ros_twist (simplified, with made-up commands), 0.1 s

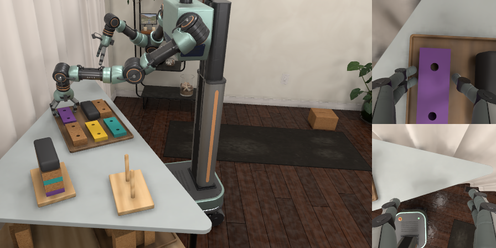R 468 -339 968, 34 0 -94, 1 -100 0, 126, tips 0 -75 146, 12 74 147, -12 74 147. L 656 53 828, 8 -28 -96, -97 -26 -1, 66, tips 0 43 146, 12 -41 147, -12 -40 146. Base. Camera 471 1516 1546, -25 -84 -48, -96 26 5

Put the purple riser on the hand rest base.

right_twist: {linear: {x: 0.000, y: 0.000, z: 0.000}, angular: {x: 0.00, y: 0.00, z: 0.00}}
right_gripper: {position: 0.126}
right_thumb: {thumb_x: 0.000, thumb_y: 0.000, thumb_z: 0.000}
right_index: {index_x: 0.000, index_y: 0.000, index_z: 0.000}
right_middle: {middle_x: 0.000, middle_y: 0.000, middle_z: 0.000}
left_twist: {linear: {x: 0.000, y: 0.000, z: 0.000}, angular: {x: 0.00, y: 0.00, z: 0.00}}
left_gripper: {position: 0.058}
left_thumb: {thumb_x: 0.000, thumb_y: -0.024, thumb_z: 0.000}
left_index: {index_x: 0.000, index_y: 0.027, index_z: 0.000}
left_middle: {middle_x: 0.000, middle_y: 0.030, middle_z: -0.001}
cmd_vel: {linear: {x: 0.000, y: 0.000}, angular: {z: 0.00}}
